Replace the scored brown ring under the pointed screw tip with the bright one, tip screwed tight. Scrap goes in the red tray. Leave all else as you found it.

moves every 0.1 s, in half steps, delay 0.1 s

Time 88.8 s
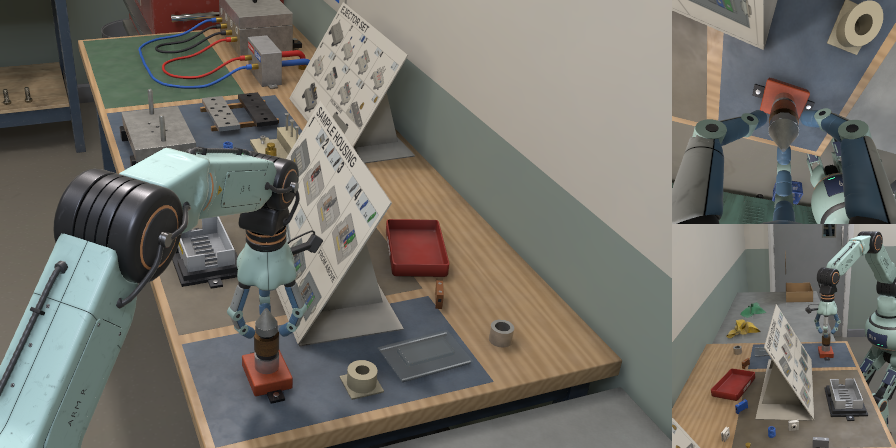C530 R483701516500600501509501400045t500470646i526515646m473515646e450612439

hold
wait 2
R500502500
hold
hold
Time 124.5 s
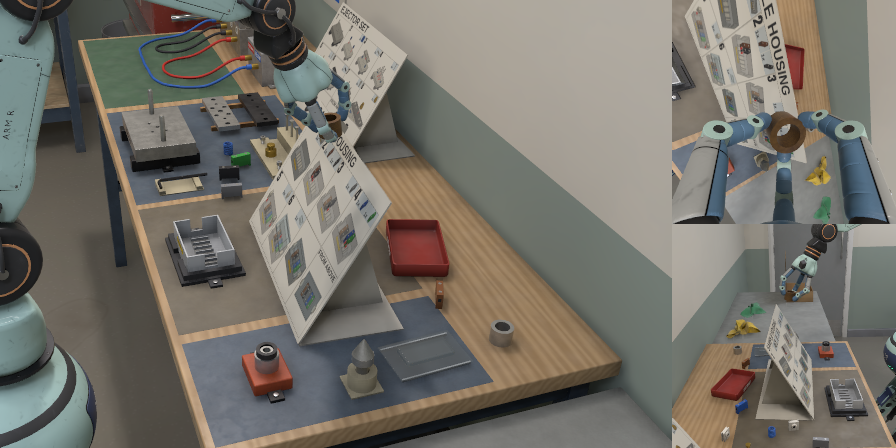C530 R506643575542586528585475453035t500475647i523513646m478513646e413565508

B515532477
B515532478
B514530480
B513529480
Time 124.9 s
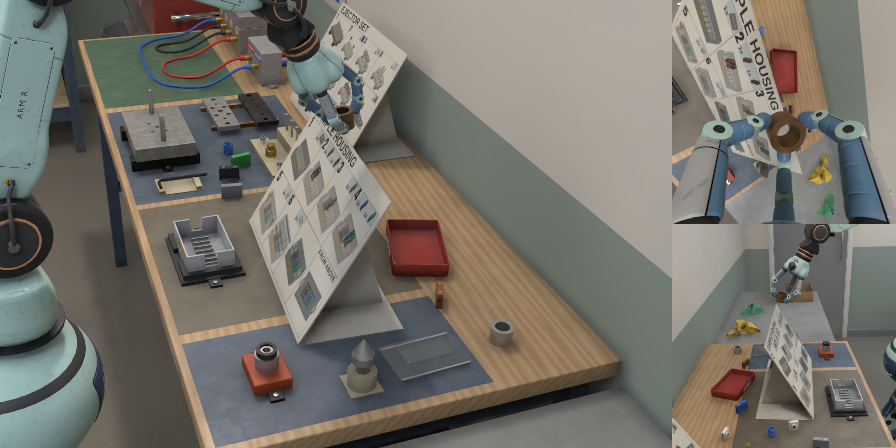C530 R512643583543586525581475448035t500475647i523513646m478513646e413565523

B512526481
B511524483
B510522484
Ri487490495m514489493 B509520485
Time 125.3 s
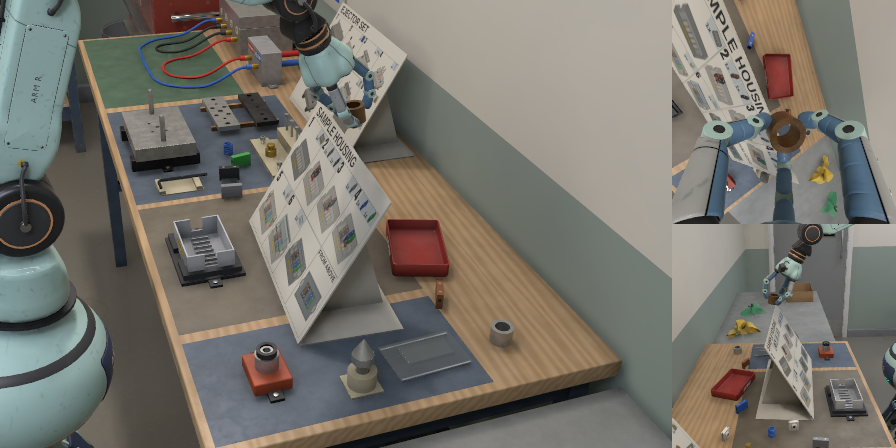C530 R516643589545586523578475443035t500475647i523513646m478513646e415565535

B508518487
B508516489
B507515490
B505512491
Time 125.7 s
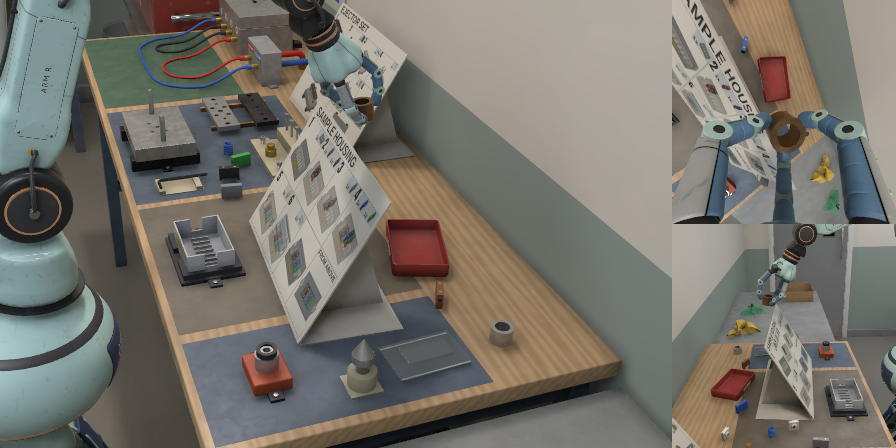C530 R520643593546586521576474440035t500475647i523513647m478513646e416565543

B504510493
B503507495
B502505497
hold
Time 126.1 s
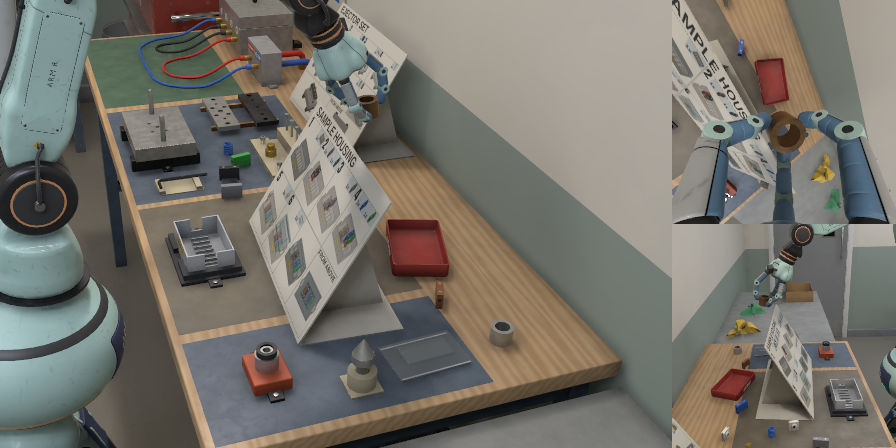C530 R522643595546586520574474438035t500475647i523513647m478512646e417565547

hold
hold
hold
hold
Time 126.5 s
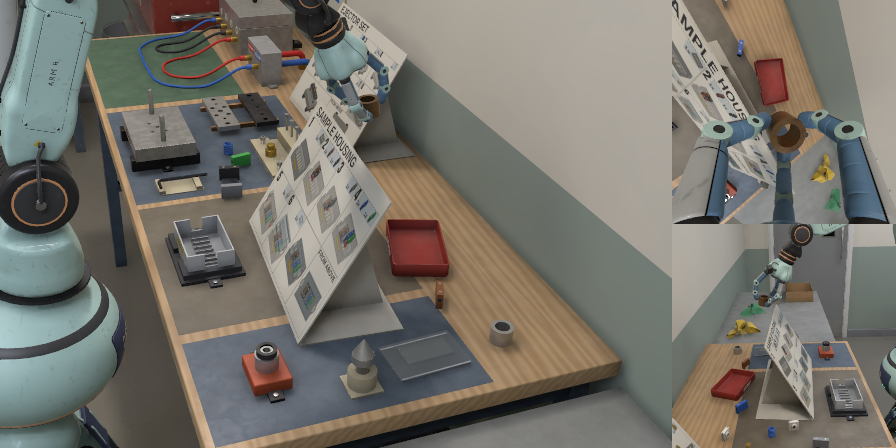C530 R522643595546586520574474438035t500475647i523513647m478512646e417565548

R502502502
R514512506498500504500
R530526512496500508500
R552546523496500512500
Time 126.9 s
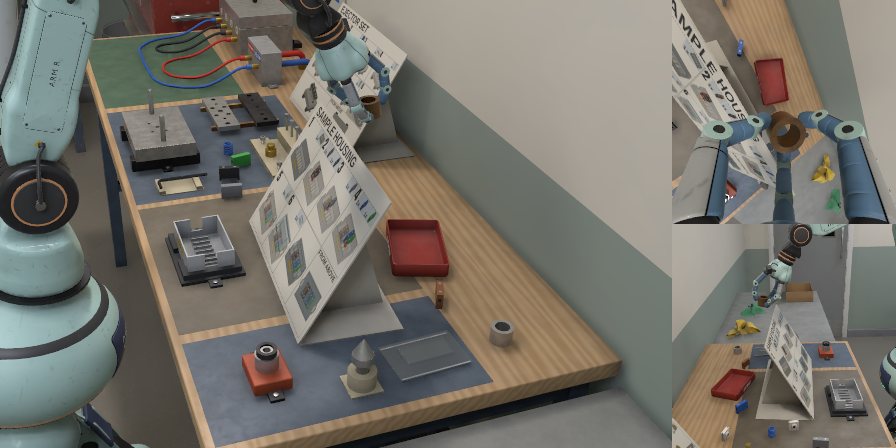C530 R523644596545587519574475438035t500475647i523513647m478512646e419566549

R568562529494500516500
R572570531492500516500
R570574529494500516500
R558576525494500516500
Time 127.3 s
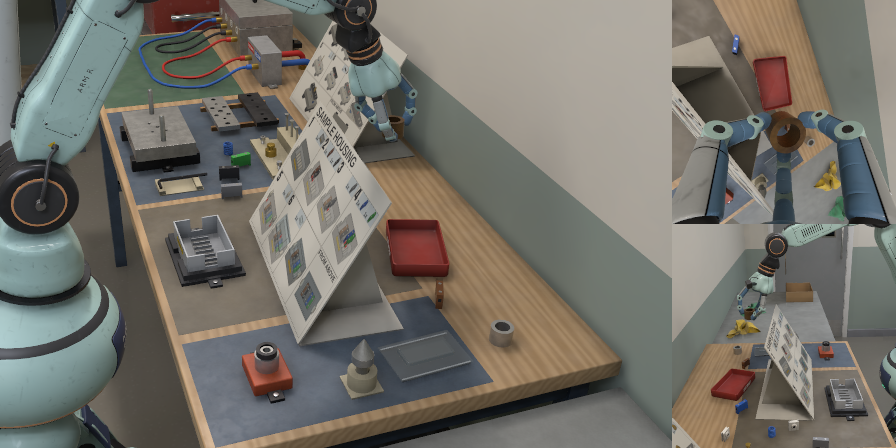C530 R537657601535593515577481439035t500475647i523513647m478512646e438576557

R548582521494500514500
R540588519494500514500
R532588514494500512500
R522590510496500512500
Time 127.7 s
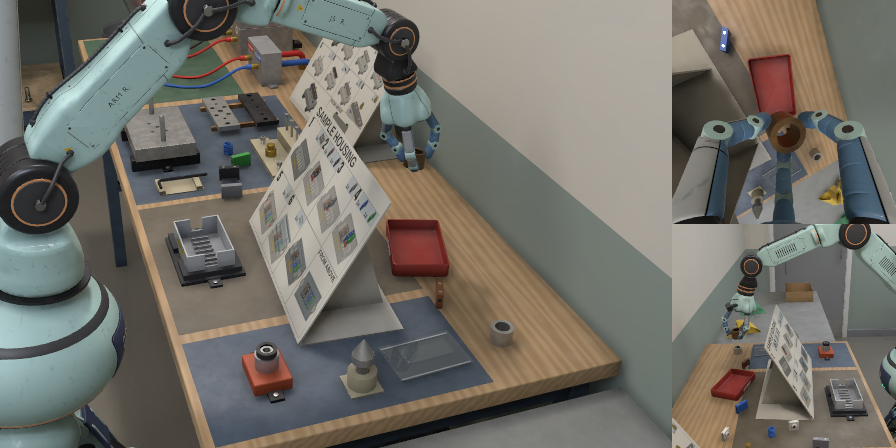C530 R547675606523597510579487440035t500475647i523513647m478512646e456592566

R516590508496500512500
R514590506496500510500
R514588506496500510500
R510568504496500508500
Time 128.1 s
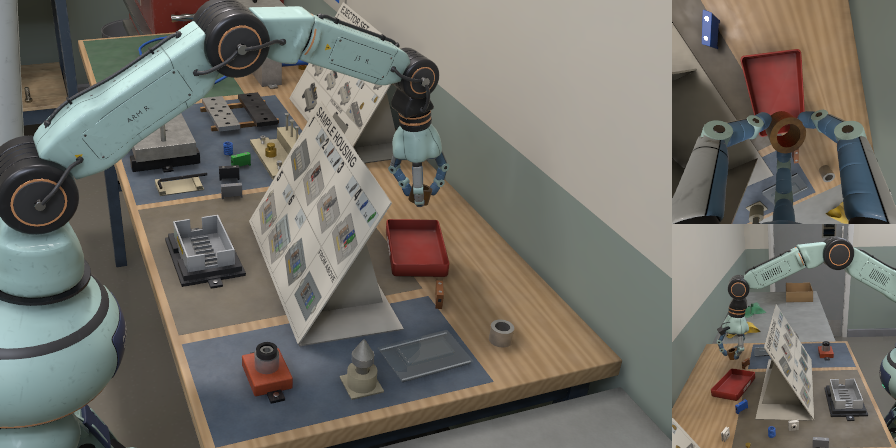C530 R551696608514599506580492440035t500475647i523513647m478512646e467608570

R506548502496500506500
R502522502
hold
R500498500
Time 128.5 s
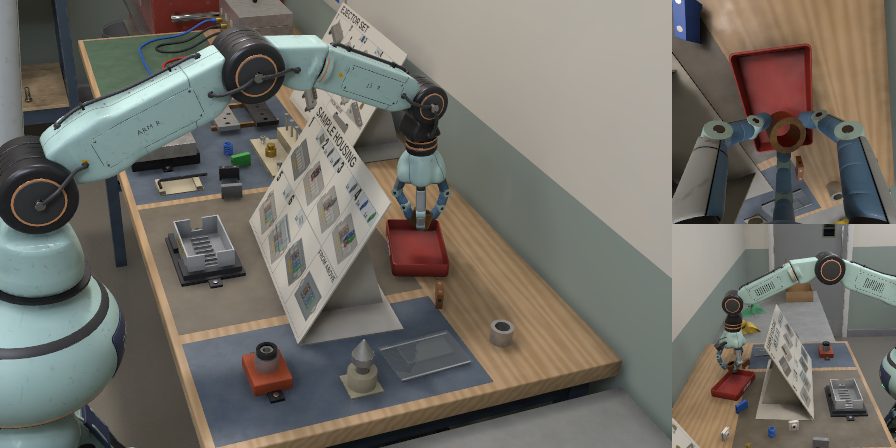C530 R553707609509600504580495441035t500475647i523513647m478512646e471618573

hold
R500500500
R500508500
R498518500
R498528500502500500500
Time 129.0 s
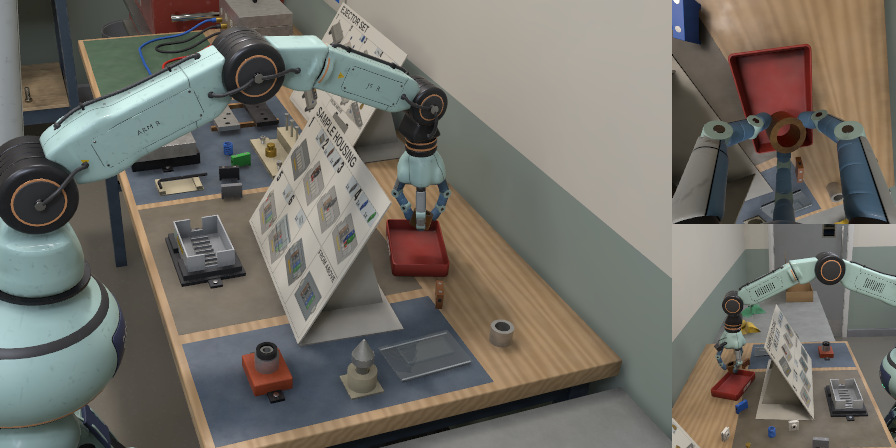C530 R553708609509599504580495441035t500475647i523513647m478512646e472618573

R498536502
R498538502
R500532500
R500530500
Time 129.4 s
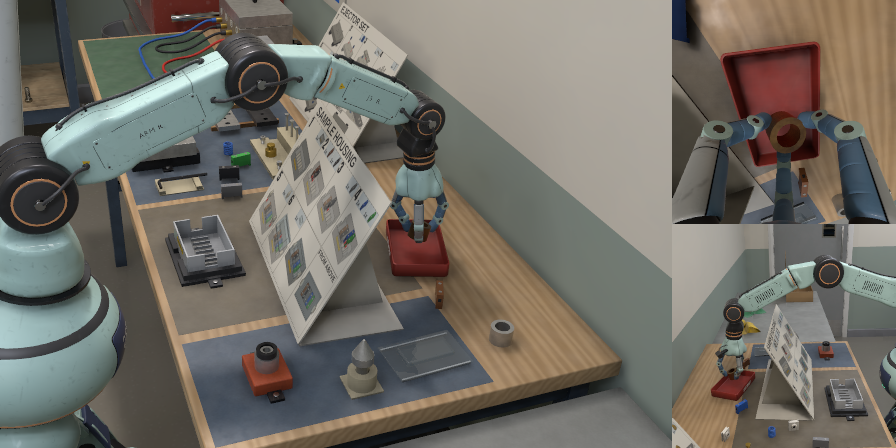C530 R553715609509599505580495440035t500475647i523513647m478512646e473621573

R502526500
R500522500
R500516500
hold
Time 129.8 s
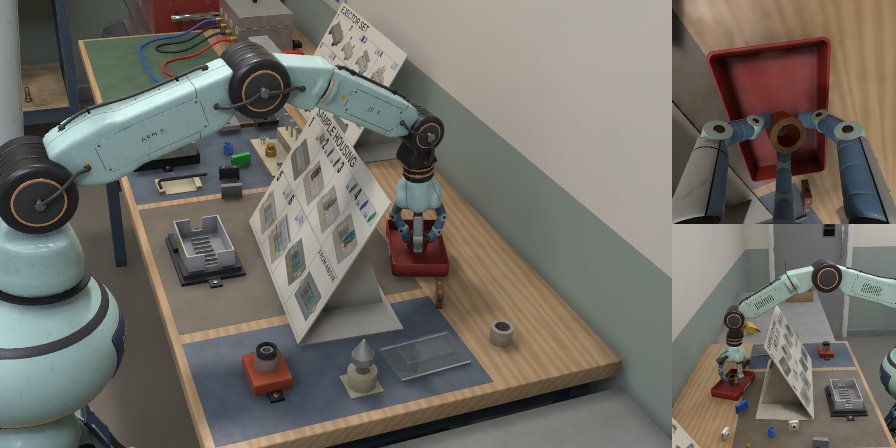C530 R553721609509599505580495441035t500475647i523513647m478512646e474625574

R500500500
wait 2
R500500500t500508497i493495498m507495497
Rt500499500i499500500m501500500
Rt500498500i502501500m498501500
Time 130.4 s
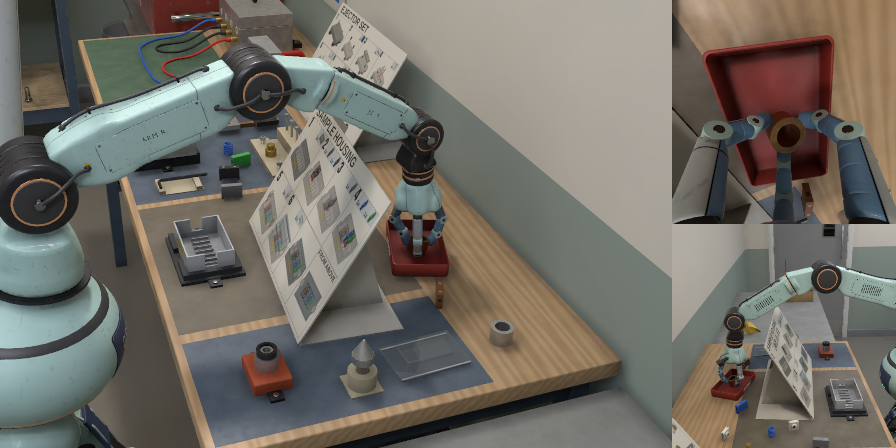C530 R553722609509599505580495441036t500475647i523513647m478513646e474625574

Rt500496500i504502500m496502500
Rt500491500i508504500m492504500
Ri506503500m494504500
hold
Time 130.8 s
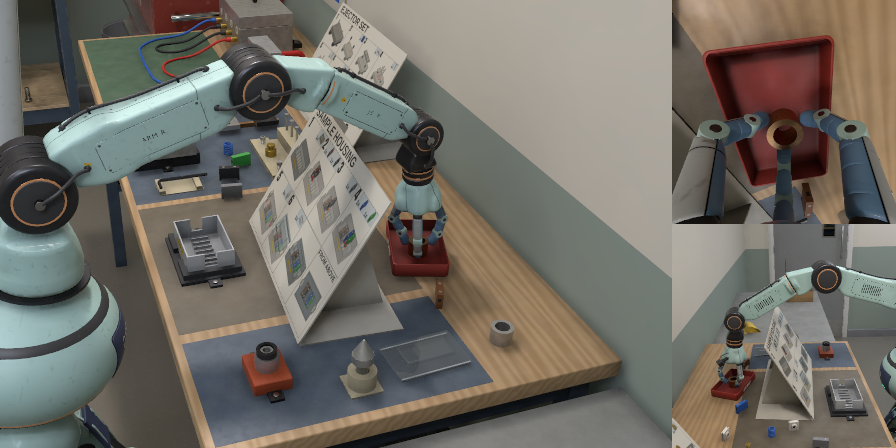C530 R553722609509599505580495441044t500470647i527515647m474515646e474625574

hold
R500492500
R500476500
R498452500
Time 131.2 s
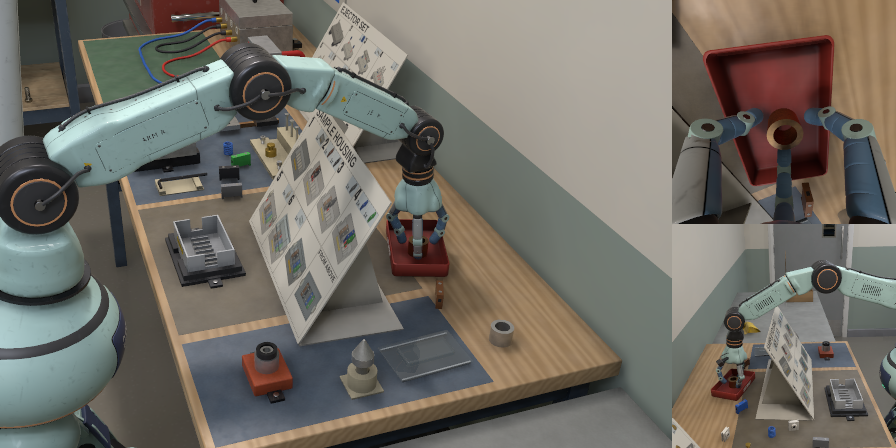C530 R553721609509599505580495441054t500465647i530517647m470517646e474624574

R496432498
R498422488500498498500
R506420474
R517440448502496496500
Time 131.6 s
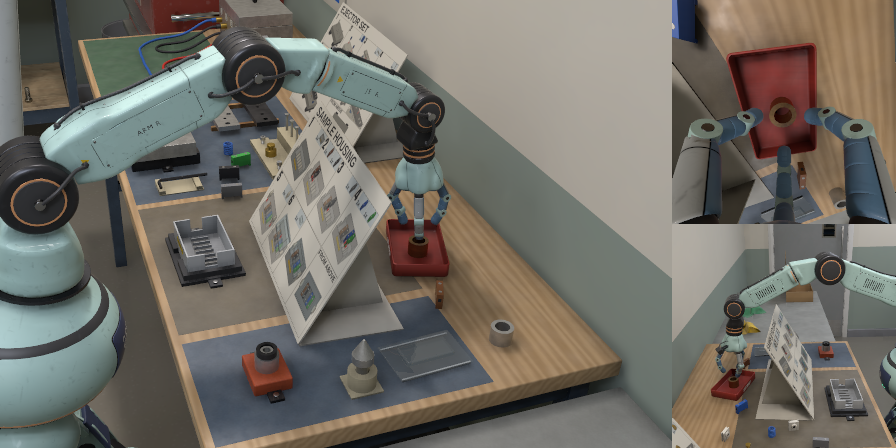C530 R552708608511599505581494441054t500464647i530517647m470518646e471616572

R533466418506494492500
R541488399506494490500
R545498395506494490500
R545498395506494490500
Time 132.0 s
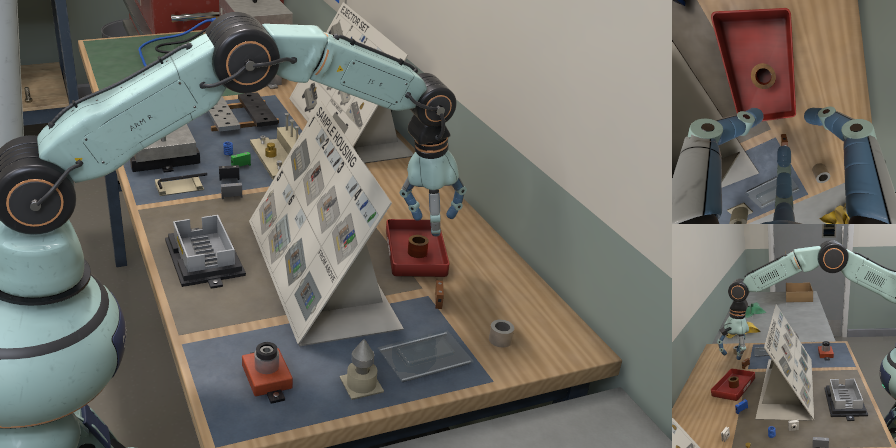C530 R559699592515598508582492444054t500464647i530517647m470518646e471609563

R543498395506494490500
R546498393504492488500
R543500397504492488500
R545502395504494488500
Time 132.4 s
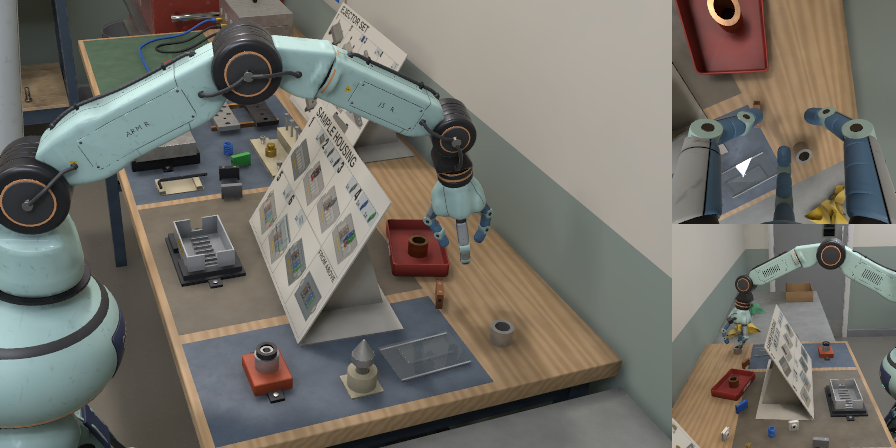C530 R569699569522597514584488448054t500464647i530517647m470518646e473609550

R545506399504494490500
R539522417504496492500
R533544440504496492500
R524554466
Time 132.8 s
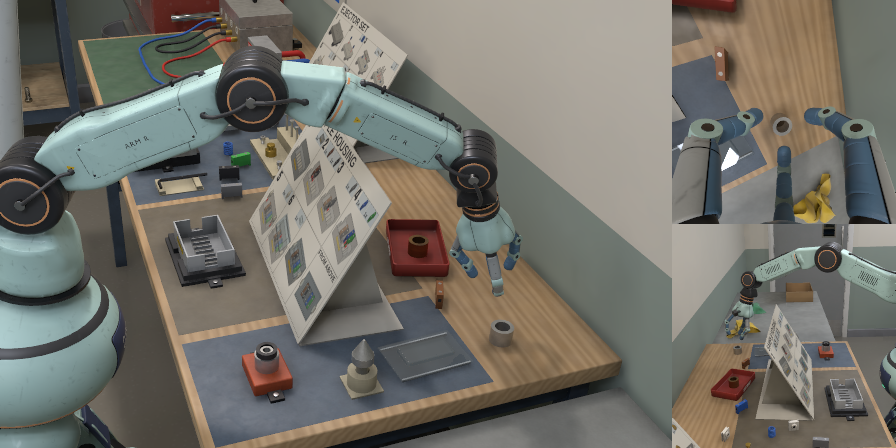C530 R578701548528594518586484451054t500464647i530517647m470518646e478615539

R514548490
R506530502
R502512504
hold
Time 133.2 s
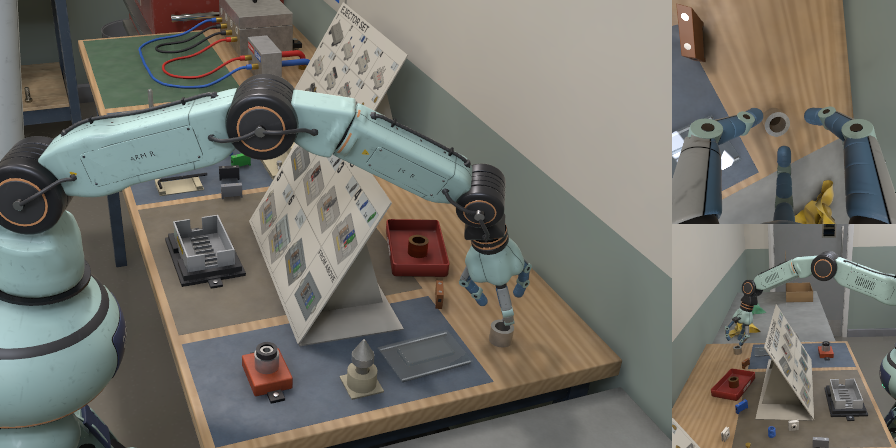C530 R582710544530593519586482452054t500464647i530517647m470518646e481624536

hold
hold
R498506490t500499500i502501500m498501501
R496516482
R498528482
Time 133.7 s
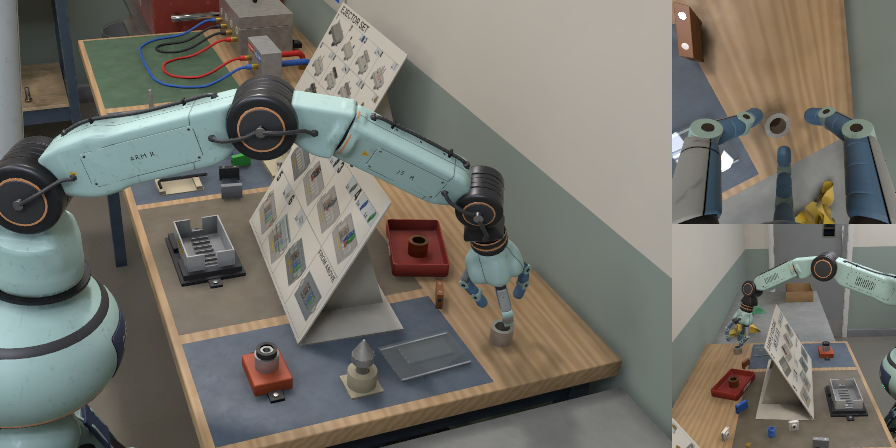C530 R582711543530593519586482452055t500464647i531517647m470518646e481624536

R502538490m499500500
R506540496
R506536500
R504528502
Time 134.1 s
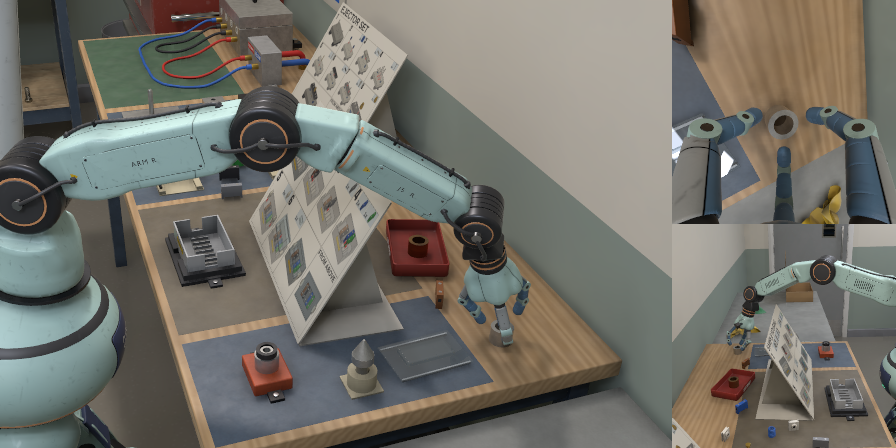C530 R582719541530593519586482452057t500464647i532518647m468518647e482628534

R502520502
R502510502
hold
hold
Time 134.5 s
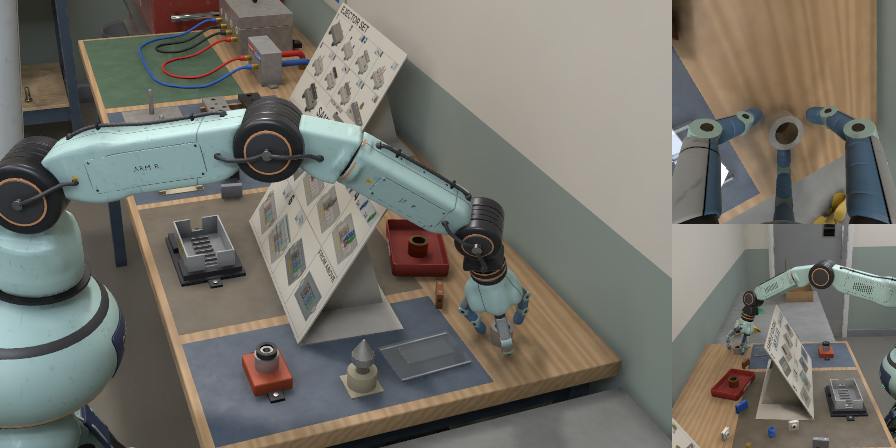C530 R583723541530593519586482452058t500464647i532518647m468518647e483632535

hold
Rt500506500i495497500m505497500
hold
Rt500506500i495497500m505497500
Rt500506500i495497500m505497500
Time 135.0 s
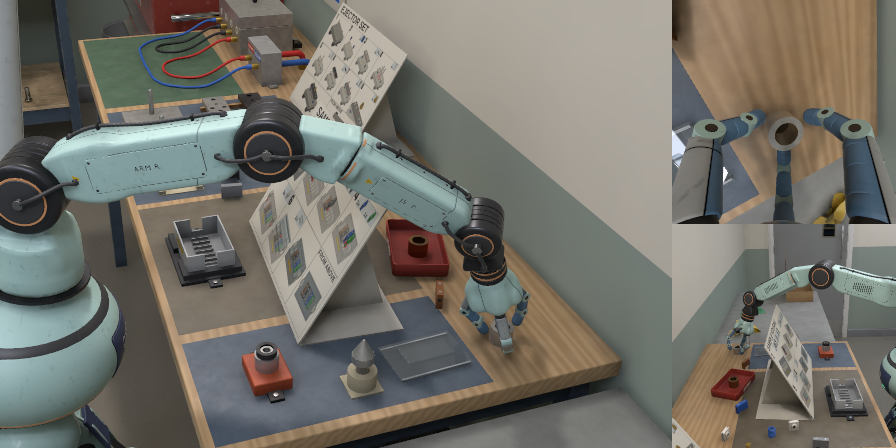C530 R583723541530593519586482452048t500469647i528516647m472516647e483632535

Rt500506500i495497500m505497500
Rt500506500i495497500m505497500
Rt500500499i495497500m505497500
Rt500504498i496498498m504498498
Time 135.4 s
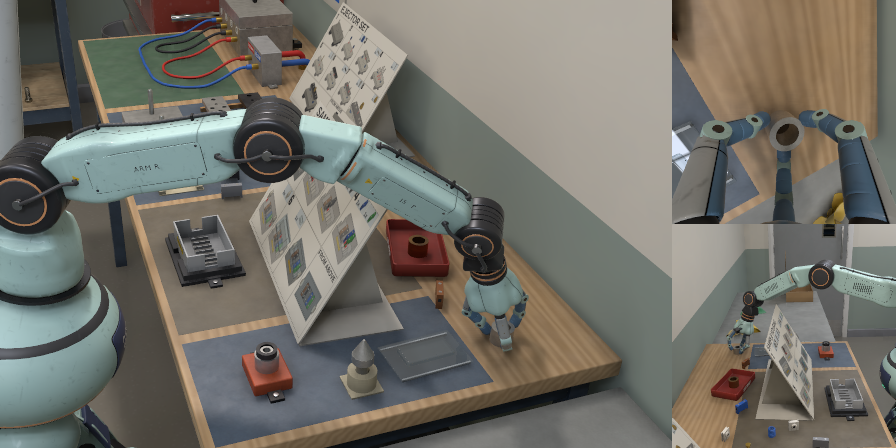C530 R583723541530593519586482452039t500474647i524514647m476514647e483632535

Rt500509496i490494495m510494495
Rt500514495i484491492m515492492
R500490500t500515495i483490492m517491492
R500474500
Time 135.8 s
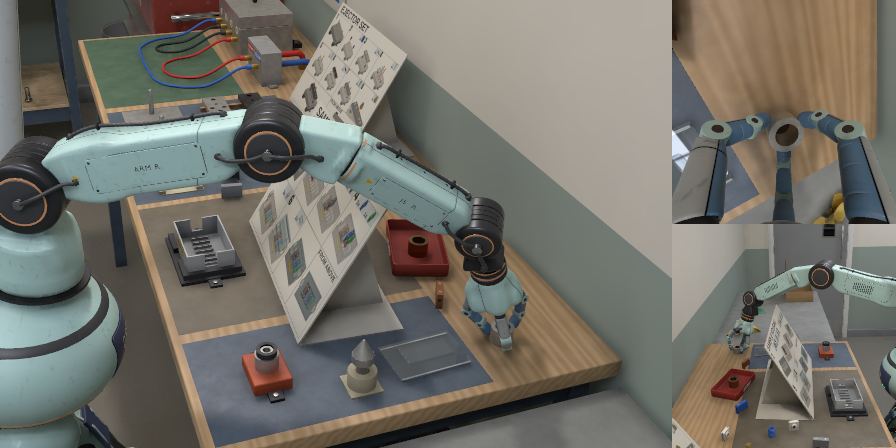C530 R583723541530593519586482452035t500475646i523513646m478513646e483632535

R498448498i484491493
R494424494
R478416478
R453426453502500498500
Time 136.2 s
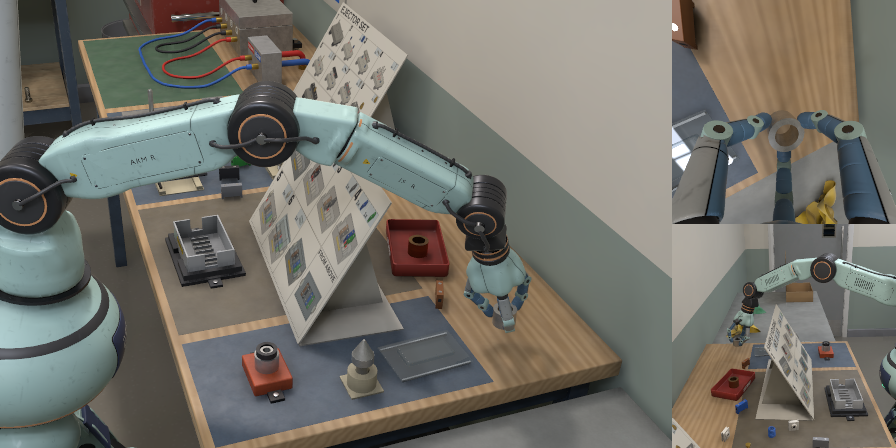C530 R582711540531593519586482452035t500476647i522513646m478513646e482626535

R433442433504500498500
R423454421504500498500
R415462417504500500500
R409466421504502500500
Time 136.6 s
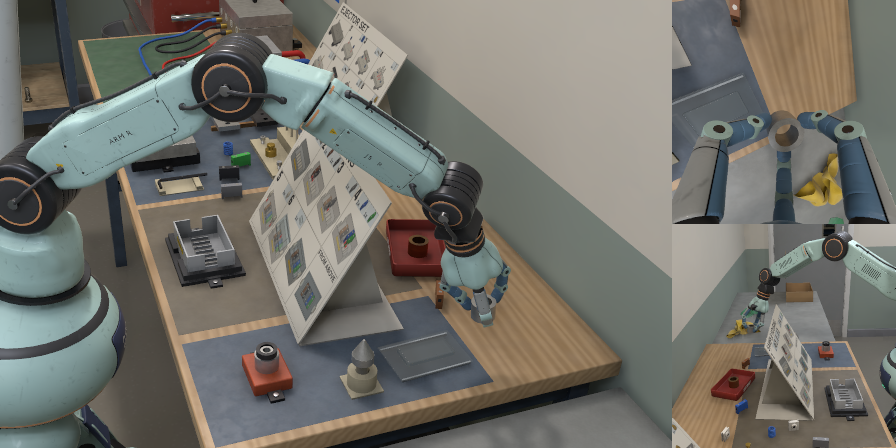C530 R567699525533592521585481451035t500476647i522513646m478513646e472606528

R403470429
R395474441502500500500
R387478454
R382480466
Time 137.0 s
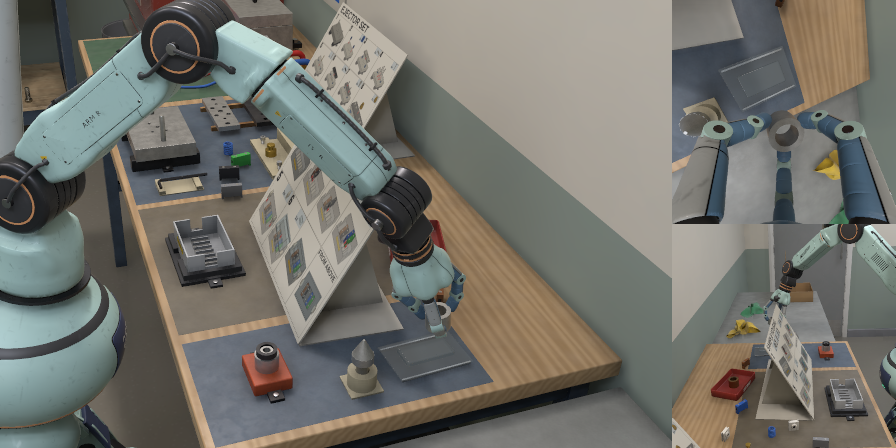C530 R545693511534591523585481450035t500476647i522513646m478513646e458590522

R380486480
R380490490498500504500
R378494498
R374496506498500504500
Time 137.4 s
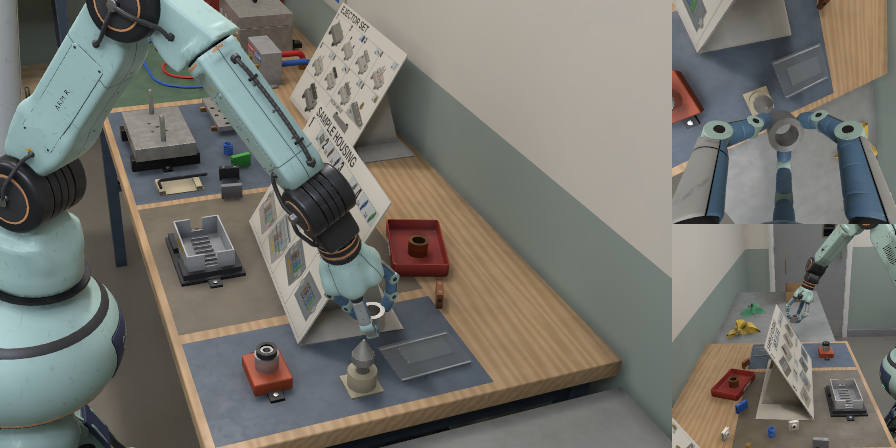C530 R519690507533592522585481450035t500476647i522513646m478513646e442577523

R374496510496500504500
R378496510
R384502508498498504500i485490493m516490492
R398508507498498504500
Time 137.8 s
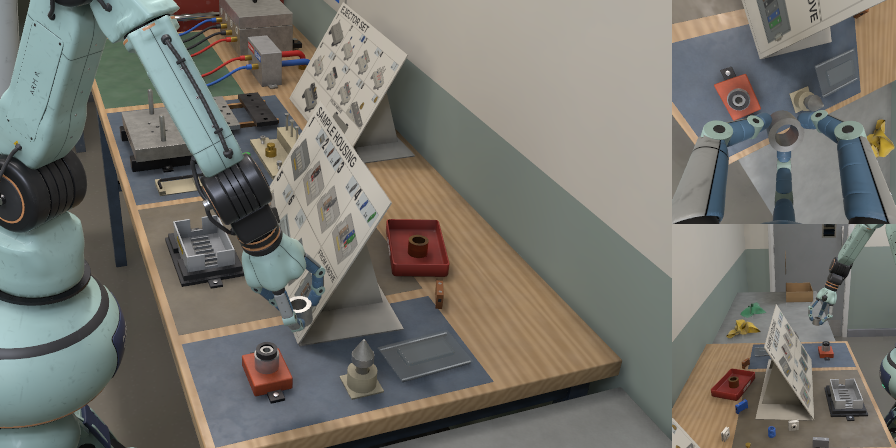C530 R492690509533592520585481450035t500476647i522513646m478513646e425568528

R428516507498500504500
R464524503
R492522500
R500512500
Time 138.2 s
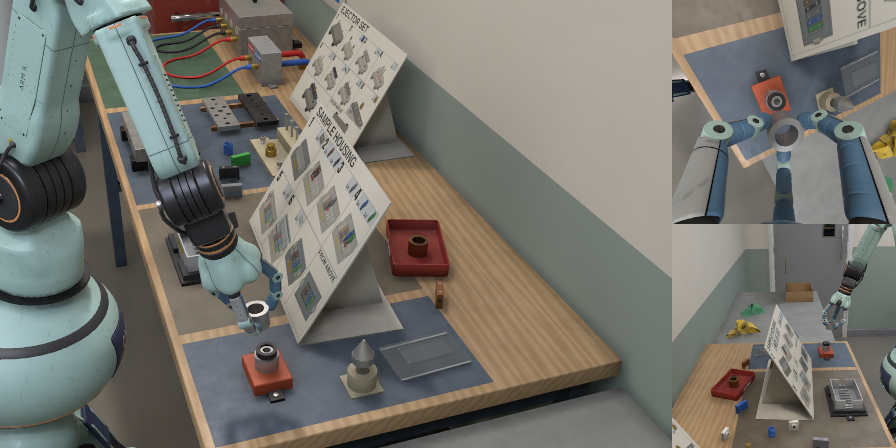C530 R478694510531593519585481451035t500475647i522513646m478512646e418565530

hold
hold
hold
R506508504500500504500
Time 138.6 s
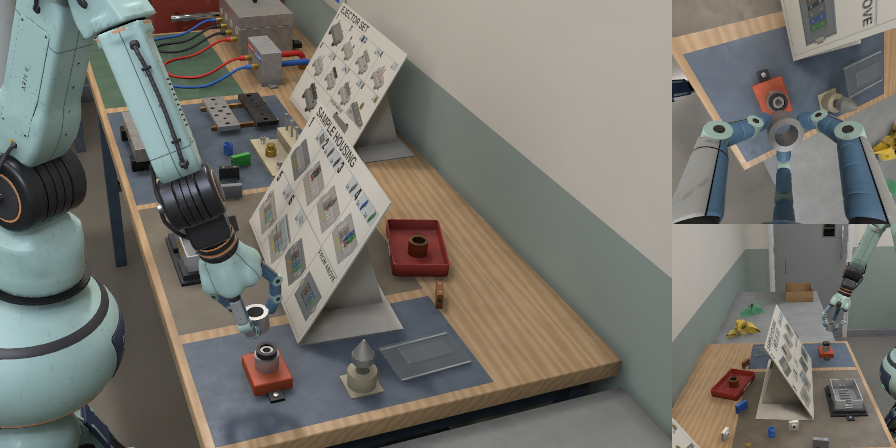C530 R478695510531593519585482451035t500475647i522513646m478512646e419566529

R512518512500500506500
R518530518498500510500
R518538520498500512500
R514534514
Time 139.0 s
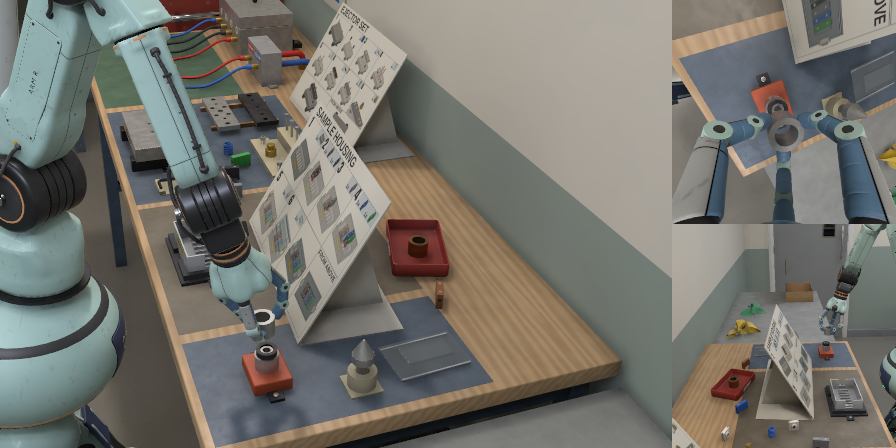C530 R481700513525595518586487451035t500475647i522513646m478512646e424567528

R506530508500500504500
R502526504
R500524502
R500518500
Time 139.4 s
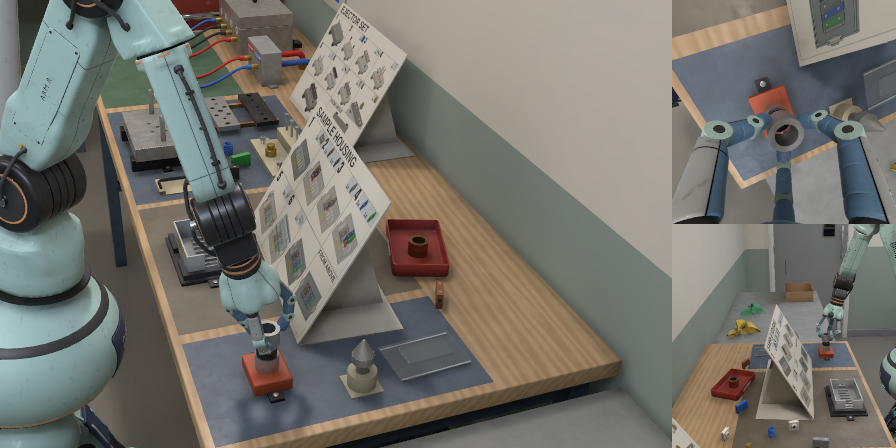C530 R483707514522596518586489451035t500475647i522513646m478512646e432571526

R498512498t500514494i486489493
hold
R500500500
hold
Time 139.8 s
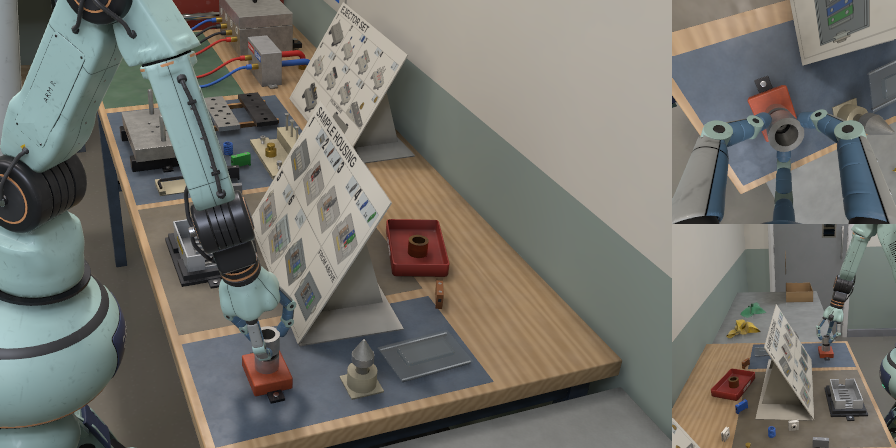C530 R483709514522596518586489451035t500475647i523512646m478513646e434572525

hold
Rt500511496i489492496m512493495
Rt500504499i496497499m504498499
Rt500499500i501500500m499500500
Rt500497500i502502500m497501500
Rt500495500i504503500m496502500
Rt500487499i511507500m489506500
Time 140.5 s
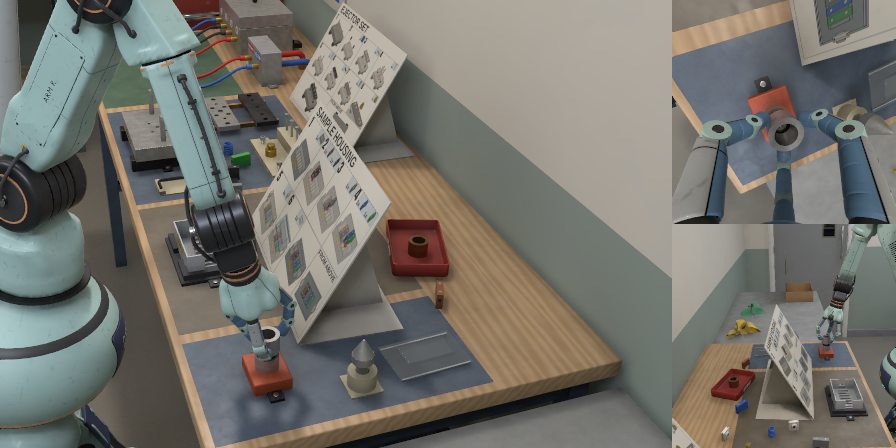C530 R483709514522596518586489451039t500473647i524513647m476513646e434572525

Rt500489500i508505500m492505500
Rt500493500
hold
hold
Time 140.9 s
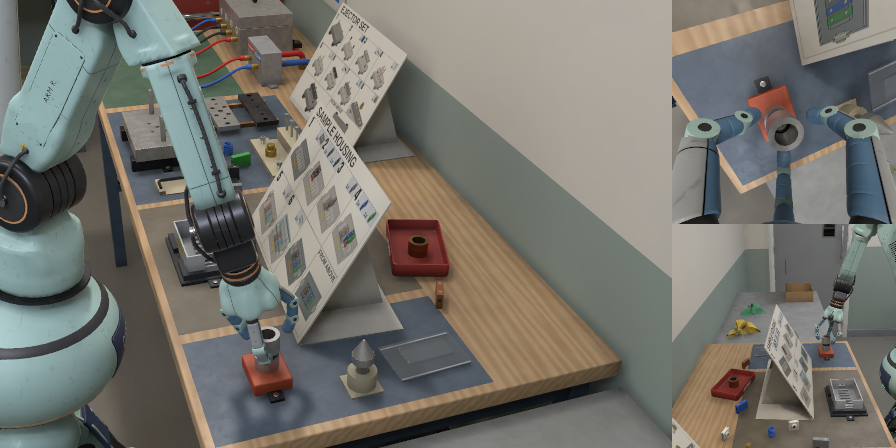C530 R483709514522596518586489451060t500462647i533519647m467518646e434572525

R500498500
R498486500
R496470498
R496448496498496498500
R500434494496488498500
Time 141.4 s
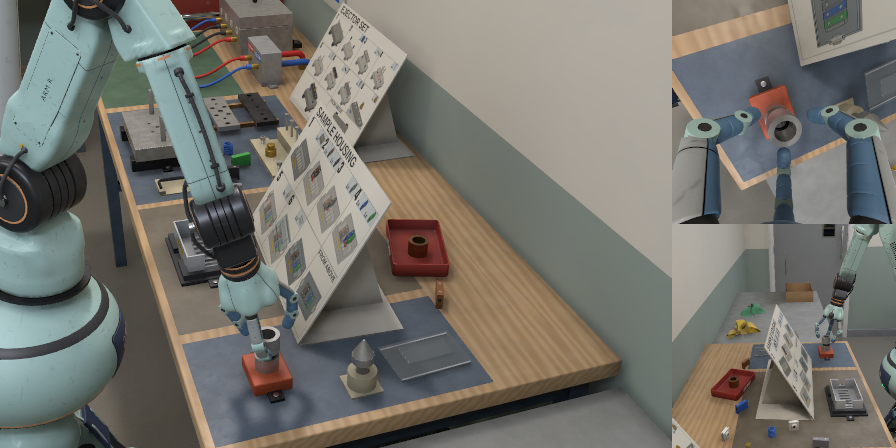C530 R482706514522596518586489451060t500462647i533519647m467519646e431570526

R518438492488462498500
R540454493480434498500
R558476497476414498500
R564494499476408498500
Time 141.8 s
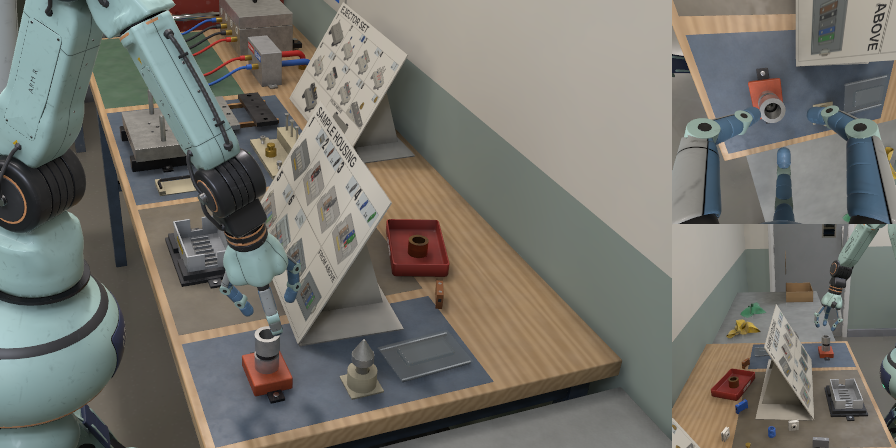C530 R486693513520597515596484479060t500462647i533519647m467519646e423567531

R564500499478406498500
R564502497480406498500
R564502497482404500500
R564502499484404502500
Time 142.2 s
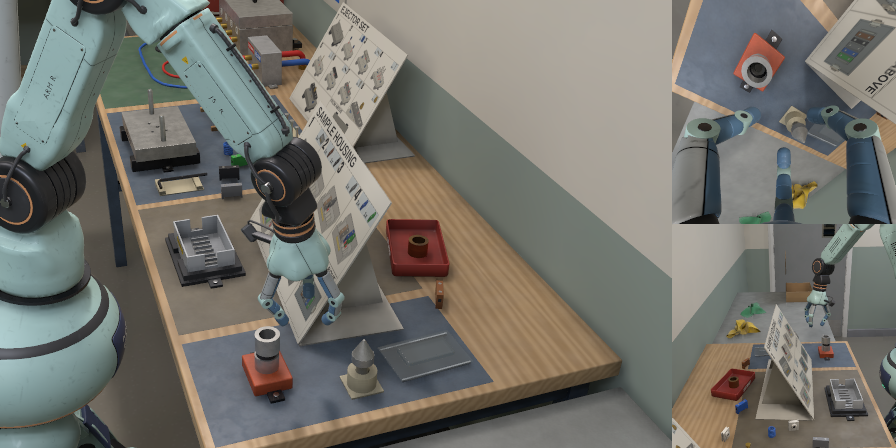C530 R500692512512599509586485550060t500462647i533519647m467519646e433571530

R566502499486404504500
R566506499486404504500
R560516499488408506500
R552524499492418506500
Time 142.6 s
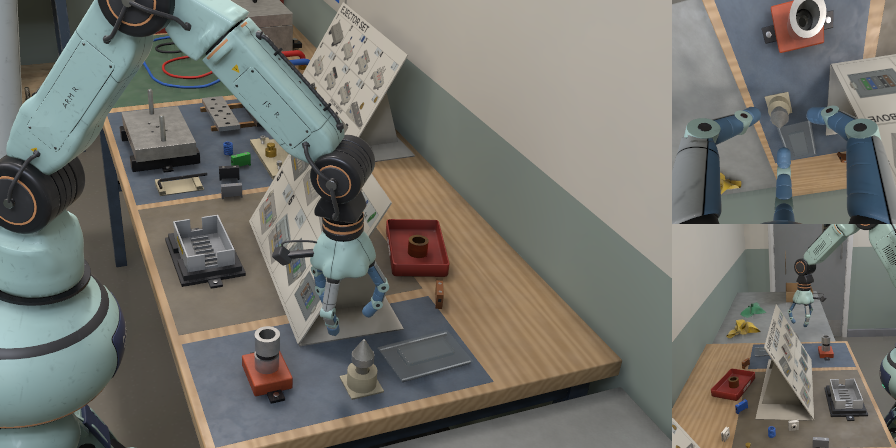C530 R514693511504600503530496595060t500462647i533519647m467519646e445578529

R532532500496452502500
R512534500498482500500
R500520500
R498508500
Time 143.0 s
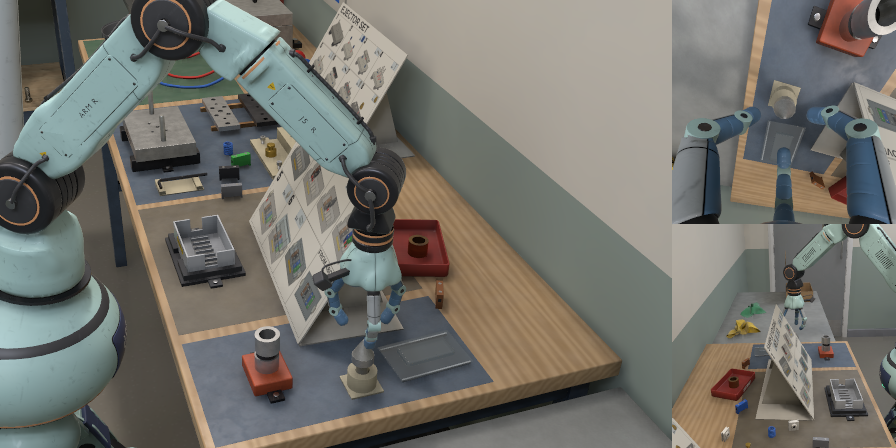C530 R521699511500600500490500600060t500462647i533519647m467519646e454585529

hold
R500500500
R500502500t500502500i499499500m501499500
R500510500500502500500t500501500i499500500m501500500
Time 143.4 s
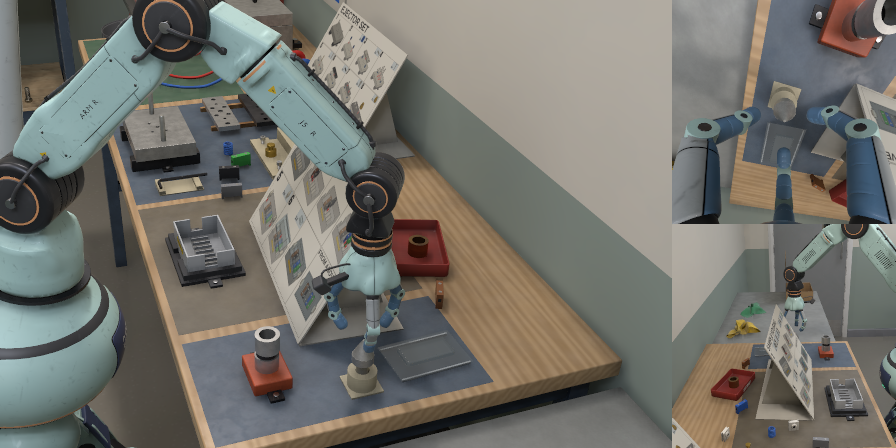C530 R521700511500600500491500600060t500462647i533519647m467519646e454585529

R500520500500504500500
R500532500500506500500
R500540500502506500500
R498538500
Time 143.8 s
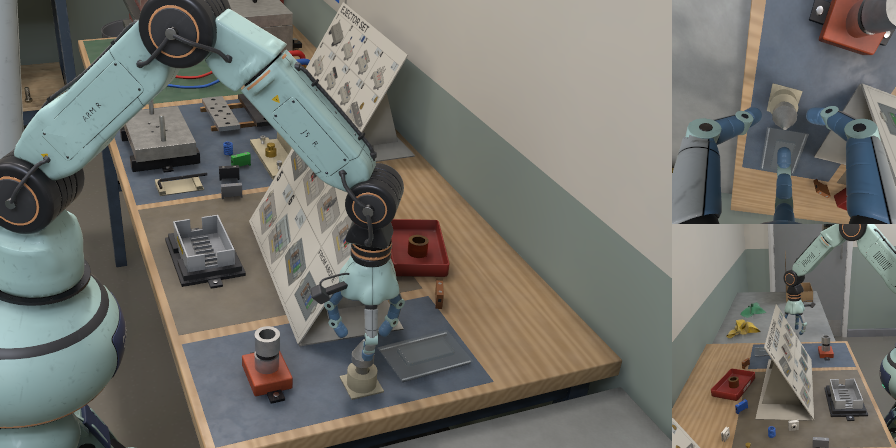C530 R521706511500600500494500600059t500463647i532519647m468519646e456587528

R500534500
R500526500
R500518500
R498510500
